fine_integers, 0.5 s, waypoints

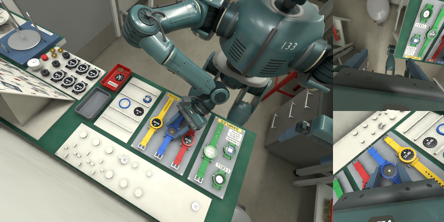R 435 -122 28, 63 -34 -70, -48 -88 0, 45. L 343 232 179, 0 0 -100, 0 -100 0, 110. Base. Camera 676 -68 622, -44 -17 -88, -51 85 9
43483,-12200,2790,26463,-6809,11176,4488,34290,23158,17890,-31412,1,3,11000,0,0,0

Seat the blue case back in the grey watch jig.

43498,-12166,1319,26485,-6738,11187,3416,34286,23172,17882,-31415,-1,6,11000,3,0,0
